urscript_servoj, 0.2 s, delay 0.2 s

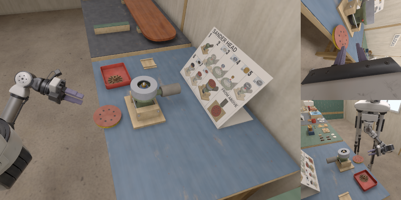R joints -99 45 71 122 63 87 -38, 598 73 902, 25 -90 -35, 8 -34 94, 32. Torso joints 559. Base. Camera 184 -419 1512, 64 26 -73, 40 -92 3
servoj([-1.7244, 0.7873, 1.2411, 2.1223, 1.0997, 1.5167, -0.6661])
rq_move(181)
set_torso([0.559])
set_base([0.000, 0.000, 0.0000])

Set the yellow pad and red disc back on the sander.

servoj([-1.8989, 0.5225, 1.3968, 1.9580, 1.0774, 1.6176, -0.4132])
